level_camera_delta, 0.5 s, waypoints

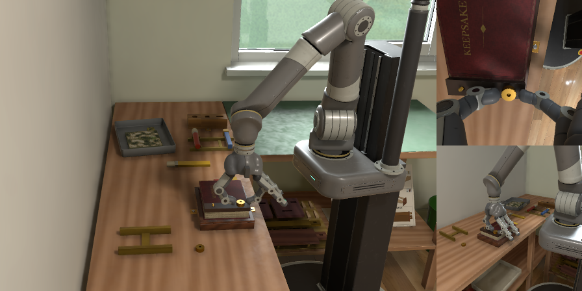R 97 837 1391, 0 100 0, 99 0 14, 29, tips 0 -27 157, 30 126 156, 0 26 161, -30 126 156. Base. Camera 913, 1 42 91, 100 -3 0

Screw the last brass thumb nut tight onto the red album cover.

R500491500500499500507t500496500i500499501m500504499r500499501 B500500500
